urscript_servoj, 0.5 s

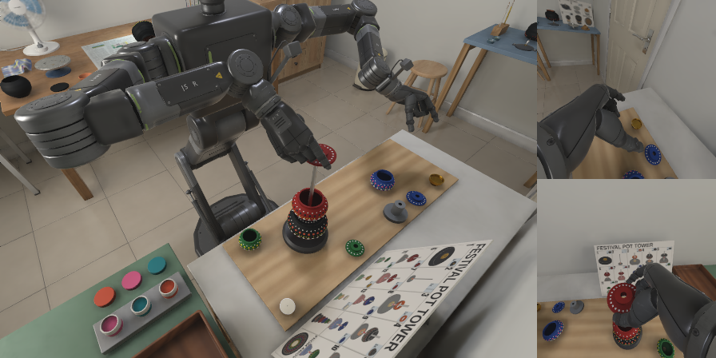R joints 103 40 -90 128 52 -74 128, 447 -28 1119, 22 58 -79, 94 -34 1, 44, tips 15 7 124, 15 88 125, 6 45 64, -10 42 58, -22 41 52. L joints 50 85 -66 127 18 -74 155, 458 438 996, 73 -13 -67, -18 -98 0, 64, tips 15 7 124, 15 -100 125, 6 -44 74, -10 -40 66, -21 -39 60. Torso joints 323. Base. Camera 742 -383 1515, -55 41 -73, 61 79 -1
servoj([1.7938, 0.6989, -1.5656, 2.2386, 0.9151, -1.2967, 2.2421]) # right
rq_move(139) # right
set_thumb([0.015, 0.007, 0.124]) # right
set_index([0.015, 0.088, 0.125]) # right
set_middle([0.006, 0.045, 0.064]) # right
set_ring([-0.010, 0.042, 0.058]) # right
set_little([-0.022, 0.041, 0.052]) # right
servoj([0.8706, 1.4876, -1.1434, 2.2221, 0.3080, -1.2858, 2.7041]) # left
rq_move(86) # left
set_thumb([0.015, 0.007, 0.124]) # left
set_index([0.015, -0.100, 0.125]) # left
set_middle([0.006, -0.044, 0.074]) # left
set_ring([-0.010, -0.040, 0.066]) # left
set_little([-0.021, -0.039, 0.060]) # left
set_torso([0.323])
set_base([0.000, 0.000, 0.0000])

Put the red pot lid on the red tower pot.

servoj([1.7936, 0.6935, -1.5616, 2.2599, 0.9193, -1.3190, 2.2621]) # right
rq_move(178) # right
set_thumb([0.016, 0.016, 0.124]) # right
set_index([0.015, 0.080, 0.125]) # right
set_ring([-0.010, 0.041, 0.058]) # right
set_little([-0.021, 0.041, 0.052]) # right
set_ring([-0.010, -0.040, 0.065]) # left
set_little([-0.021, -0.039, 0.059]) # left
set_base([0.000, 0.000, 0.0002])
